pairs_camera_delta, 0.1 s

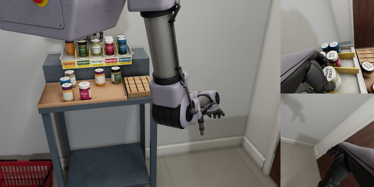R 294 133 1104, 29 83 48, 55 -55 63, 96, tips 15 -12 123, 26 105 124, 5 106 125, -16 106 122, -40 102 103. L -251 -299 1422, 16 94 29, -75 31 -58, 47, tips 15 -15 125, 23 -76 126, 5 -76 125, -12 -43 56, -28 -40 51. Base. Camera 1365, -2 -89 -45

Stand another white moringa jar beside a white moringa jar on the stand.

R: position x=+0 y=+0 z=+0 | L: position x=+0 y=-5 z=-3 rotation rx=+0.0 ry=+0.0 rz=+0.0 grip=+10 thumb thumb_x=+0 thumb_y=+6 thumb_z=+0 index index_x=+1 index_y=-6 index_z=+0 middle middle_x=+0 middle_y=-6 middle_z=+0 ring ring_x=+0 ring_y=+1 ring_z=+3 little little_x=+0 little_y=+1 little_z=+2 | base forward=+0 left=+0 turn_left=+0.0
